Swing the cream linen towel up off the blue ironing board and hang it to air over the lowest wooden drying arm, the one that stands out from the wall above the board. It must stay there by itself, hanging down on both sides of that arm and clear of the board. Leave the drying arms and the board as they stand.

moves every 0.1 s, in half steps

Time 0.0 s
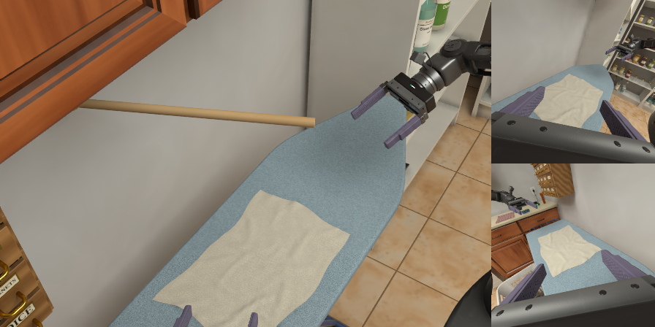C545 R566730504421541454449499586110e672677473 L482729385519533593598495482110e544678296

R502498499500500500491 L502498499
R495504496501504497500
R485512488504512495483
R474522480505520493500
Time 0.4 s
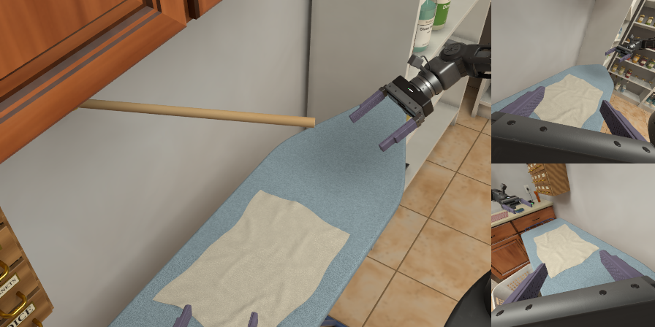C545 R563732502420544460455499589099e672675471 L482729385519533593598495482110e544678296

R466530475505526488480
R461534473506530486500
R461538473505532484489
R460538471503532485500
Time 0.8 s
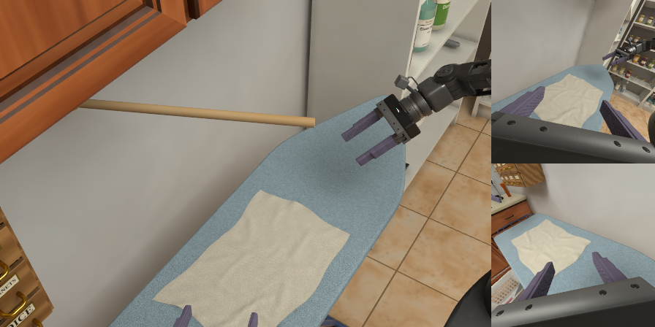C545 R554740496418554480476500597075e667665461 L482729385519533593598495482110e544678296

R460538471504532486491
R460540471502534487500
R457540471501534488492
R454540468500534491500
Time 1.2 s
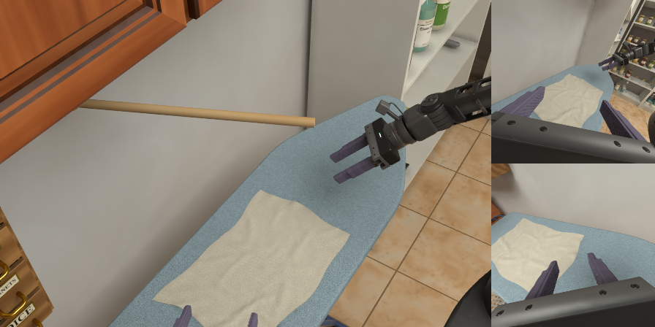C545 R544749490422562501502500600058e660659456 L482729385519533593598495482110e544678296

R453540466501534493500
R452542464501534497500
R448542462501534502500e474566595
R449542464500534504500e452582602
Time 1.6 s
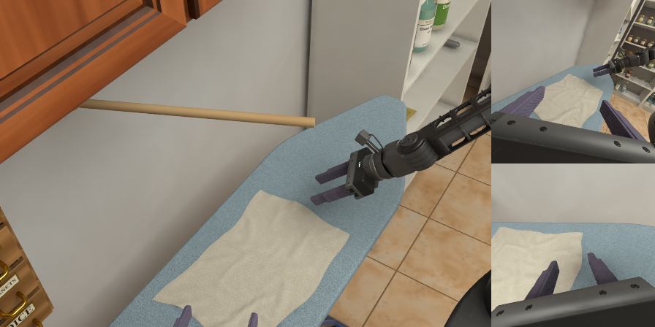C545 R534758483425563519524500597058e656668470 L482729385519533593598495482110e544678296

R452538464501530506500e434584589
R461530469503524505500e430572564
R472522476502518504500
R486512487502512504500
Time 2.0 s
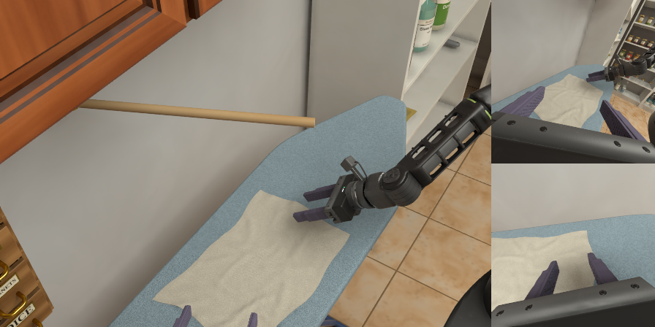C545 R524766476428561534543500590058e641683485 L482729385519533593598495482110e544678296

R495504496
hold
hold
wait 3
R505496502
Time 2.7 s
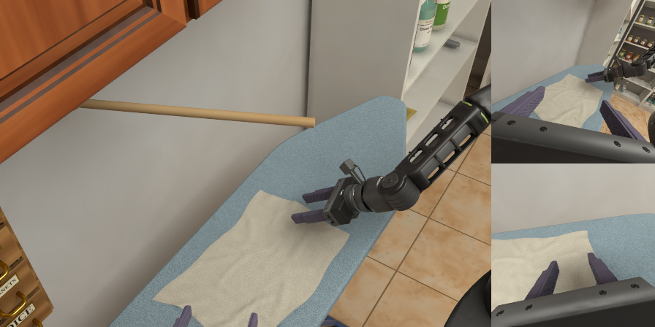C545 R524766476428560535544500590058e639685486 L482729385519533593598495482110e544678296

hold
R503498501
hold
hold
R493528504
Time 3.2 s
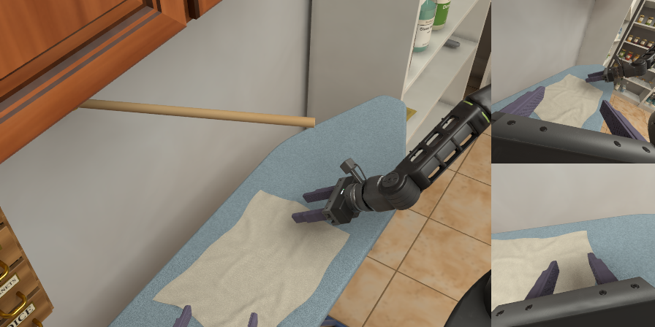C545 R524766476428560535544500590058e640685485 L482729385519533593598495482110e544678296

R486556507
R489552506
R496530502
R502512499
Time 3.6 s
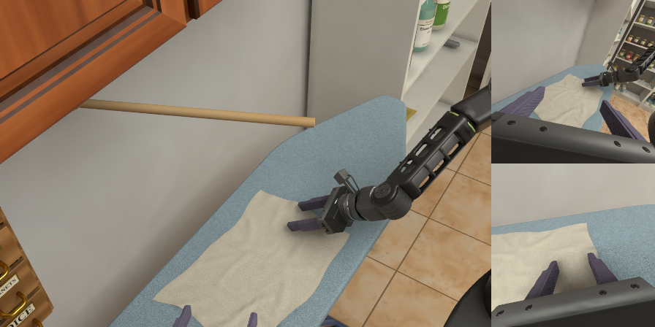C545 R522775477428560535544500590058e635694490 L482729385519533593598495482110e544678296

R504508498499500498497
R502508499498500496490
R504508498499500498490
R504508498497500499490
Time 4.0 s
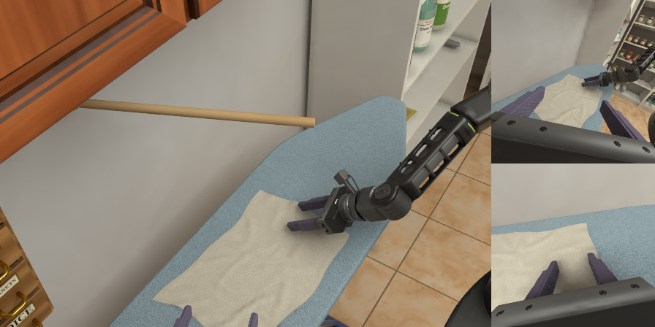C545 R521775477428559536544499590058e635694490 L482729385519533593598495482110e544678296

hold
R502508499499500498506
hold
hold
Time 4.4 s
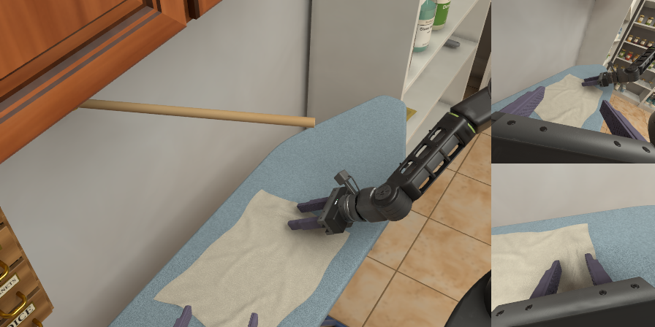C545 R521775477428559536544499590048e634694490 L482729385519533593598495482110e544678296

hold
R503506501498500496490
R501506502498500496490
R501504502497500499490
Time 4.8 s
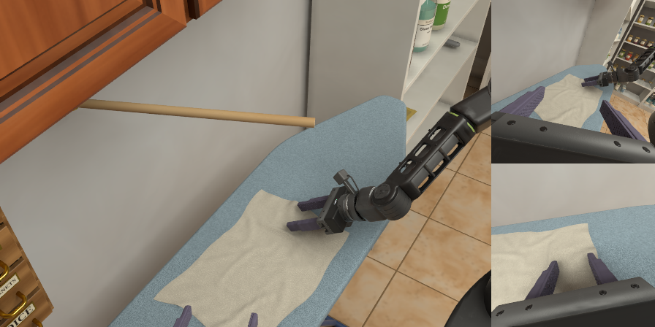C545 R521775477428560535544500590055e634694490 L482729385519533593598495482110e544678296

R504504503499500498490
R503504501499500498490
R503504501499500498490
R503504501499500498490
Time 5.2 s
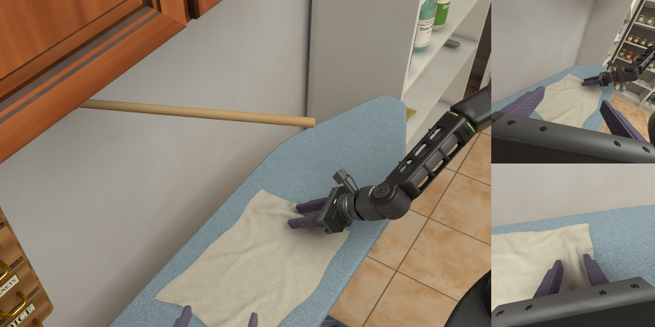C545 R521775477428560535544500590037e634693490 L482729385519533593598495482110e544678296

R504504500498500501490
R504504500498500501490
R503504501499500498490
R504504498499500498490
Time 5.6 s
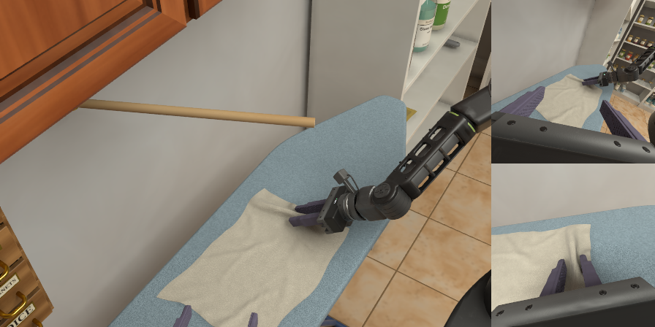C545 R521775477428560535543500590027e635694490 L482729385519533593598495482110e544678296

R504504498499500498490
R504504498497500499490
R504504498497500499490
R503504501499500498490
